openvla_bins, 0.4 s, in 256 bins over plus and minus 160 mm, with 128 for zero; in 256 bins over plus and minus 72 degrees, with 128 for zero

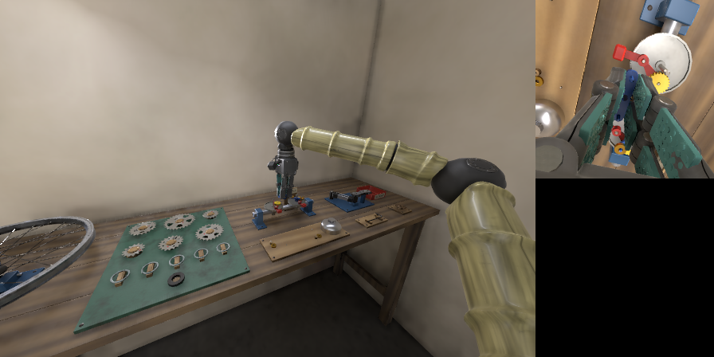R 67 57 715, 0 94 33, -43 -30 85, 11. Base. Head -12 19. Camera 437, 0 -94 -33

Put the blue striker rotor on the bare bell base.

100 124 143 128 129 128 19 128 128 128 128 128
